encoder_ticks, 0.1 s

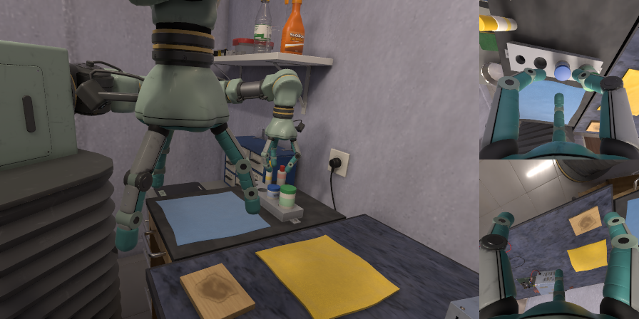R joints 106 12 -85 94 -114 120 133, 453 6 387, 0 0 -100, 0 100 0, 142, tips 0 -82 147, 71 41 147, -71 41 147. L joints 77 80 -68 90 -135 123 -30, 411 557 275, 0 0 -100, 100 6 0, 48, tips 0 32 147, 28 -16 146, -27 -16 146. Torso joints 254. Base. Camera 626 -238 529, -38 88 -28, 91 41 7
3255,2188,1081,3117,746,3411,3558,142,0,-82,147,71,41,147,-71,41,147,2929,2957,1270,3070,512,3451,1706,48,0,32,147,28,-16,146,-27,-16,146,254,0,0,2048

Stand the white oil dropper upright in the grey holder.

3255,2188,1081,3117,746,3411,3558,142,0,-82,147,71,41,147,-71,41,147,2954,2969,1248,2980,505,3449,1484,48,0,31,147,28,-16,146,-27,-16,146,254,0,0,2048
